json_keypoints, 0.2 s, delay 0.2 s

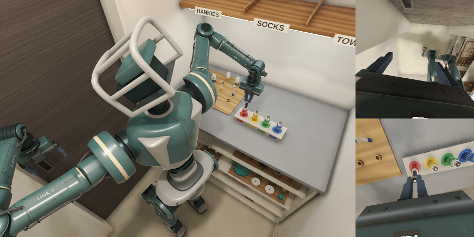R -41 -528 154, 1 0 -100, -99 -11 -1, 12. L 311 402 251, 0 0 -100, 0 -100 0, 110. Base. Camera -375 241 943, 51 -40 -76, -69 -72 -9
{"right": {"points": [-41.5, -527.5, 274.0, -24.6, -526.0, 154.1, -56.8, -529.5, 153.9]}, "left": {"points": [311.1, 402.2, 371.0, 311.4, 337.1, 251.1, 311.2, 467.1, 251.0]}, "base": [0.0, 0.0, 0.000]}

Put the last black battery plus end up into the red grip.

{"right": {"points": [-39.7, -524.4, 268.0, -26.6, -523.2, 148.0, -54.0, -526.2, 148.1]}, "left": {"points": [311.1, 402.0, 371.0, 311.4, 336.9, 251.1, 311.2, 466.9, 251.0]}, "base": [-0.1, 0.1, 0.000]}
